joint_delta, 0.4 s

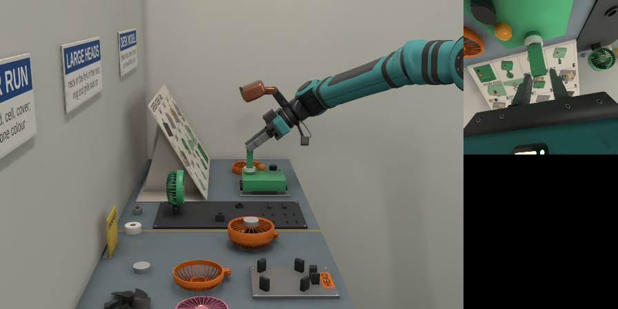R joints 28 11 99 57 54 -89, 823 -234 129, 67 42 -62, -53 85 0, 34. Base. Camera 77 1109 509, 50 -83 -26, -86 -52 1

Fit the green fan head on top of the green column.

R434467502452472587534 B500500500
